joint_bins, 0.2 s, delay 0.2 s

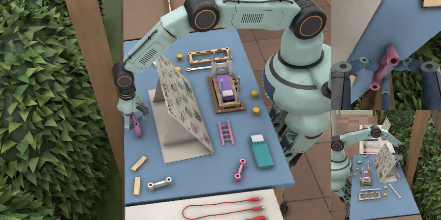R joints -6 64 60 -1 50 -6, 639 75 54, 1 0 -100, 97 23 1, 34, tips 0 -25 132, 22 13 133, -22 13 132. Torso joints 308. Base. Camera 490 1123 1164, 1 -70 -71, -99 8 -10

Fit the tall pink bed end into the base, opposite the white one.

128 128 128 128 128 128 43 128 130 128 126 127 128 130 127 128 128 128 128 128
